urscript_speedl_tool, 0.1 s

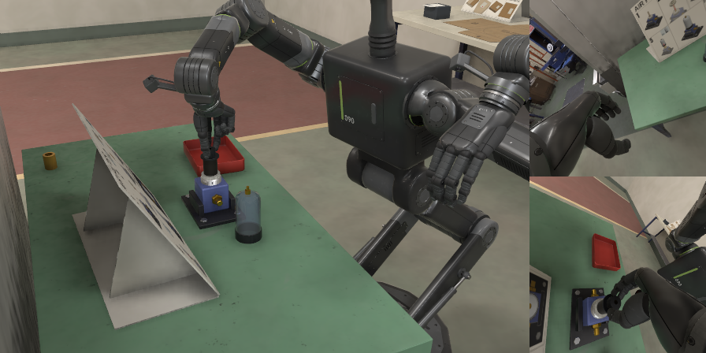R -124 495 1114, 0 100 0, 19 0 98, 23, tips 15 27 125, 24 64 126, 6 65 125, -10 40 66, -21 39 60. L 297 411 767, 0 100 0, 82 0 57, 52, tips 15 -13 124, 21 -80 125, 4 -80 125, -12 -81 122, -28 -83 109. Base. Camera 652, 0 45 89, 100 0 0

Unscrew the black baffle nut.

speedl(in_tool([0.000, 0.000, 0.000, 0.00, 0.00, 0.00]), a=5) # right
rq_move(239) # right
set_thumb([0.019, 0.105, -0.037]) # right
set_index([0.000, -0.060, -0.020]) # right
set_middle([0.000, -0.050, -0.020]) # right
set_ring([0.000, 0.000, -0.020]) # right
set_little([0.010, 0.000, -0.020]) # right
speedl(in_tool([0.000, 0.000, 0.000, 0.00, 0.00, 0.00]), a=5) # left
rq_move(116) # left
set_thumb([0.000, 0.000, 0.000]) # left
set_index([0.000, 0.000, 0.000]) # left
set_middle([0.000, 0.000, 0.000]) # left
set_ring([0.000, 0.000, 0.000]) # left
set_little([0.000, 0.000, 0.000]) # left
set_base([0.000, 0.000, 0.00])
